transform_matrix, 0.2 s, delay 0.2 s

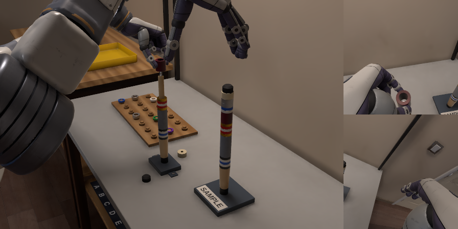R 556 -189 1226, 0 0 -100, 100 0 0, 96, tips 15 -12 123, 21 106 124, 4 106 125, -13 107 122, -28 104 102. L 543 212 1080, 23 -45 -87, -89 -45 0, 12, tips 15 -28 125, 15 -65 125, 6 -45 62, -10 -43 56, -22 -42 51. Base. Camera 386 -806 1424, 16 88 -44, 98 -19 -3
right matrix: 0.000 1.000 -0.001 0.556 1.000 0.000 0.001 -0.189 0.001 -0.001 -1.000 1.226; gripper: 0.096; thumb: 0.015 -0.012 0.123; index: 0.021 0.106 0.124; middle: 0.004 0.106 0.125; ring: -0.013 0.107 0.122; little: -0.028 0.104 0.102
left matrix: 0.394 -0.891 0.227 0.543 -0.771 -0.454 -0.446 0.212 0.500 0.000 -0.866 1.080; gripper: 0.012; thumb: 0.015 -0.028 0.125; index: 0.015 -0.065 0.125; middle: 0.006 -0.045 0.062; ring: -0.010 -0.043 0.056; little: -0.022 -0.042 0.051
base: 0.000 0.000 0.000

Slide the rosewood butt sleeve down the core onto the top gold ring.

right matrix: 0.000 1.000 -0.001 0.556 1.000 0.000 0.001 -0.188 0.001 -0.001 -1.000 1.226
left matrix: 0.393 -0.891 0.227 0.543 -0.771 -0.454 -0.446 0.213 0.501 0.000 -0.866 1.024; gripper: 0.000; thumb: 0.017 -0.043 0.121; index: 0.018 -0.050 0.121; ring: -0.010 -0.043 0.055
